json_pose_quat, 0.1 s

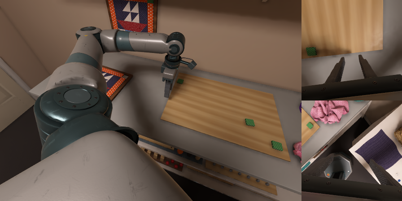R 452 -365 274, 0 0 -100, -32 -95 0, 128. L 473 392 70, -1 0 -100, -84 -54 0, 49. Base. Head 52 50. Camera 101 61 581, 39 51 -77, 79 -61 0
{"right": {"position": [0.452, -0.365, 0.274], "rotation": [0.000, -0.986, 0.164, -0.001], "gripper": 0.128}, "left": {"position": [0.473, 0.392, 0.070], "rotation": [0.000, 0.877, -0.481, -0.004], "gripper": 0.049}, "base": [0.000, 0.000, 0.000], "head": [0.911, 0.873]}

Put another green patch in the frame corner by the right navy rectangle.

{"right": {"position": [0.453, -0.365, 0.274], "rotation": [0.001, -0.986, 0.164, -0.001]}, "left": {"position": [0.528, 0.332, 0.069], "rotation": [0.001, 0.881, -0.474, -0.005]}, "head": [0.910, 0.873]}
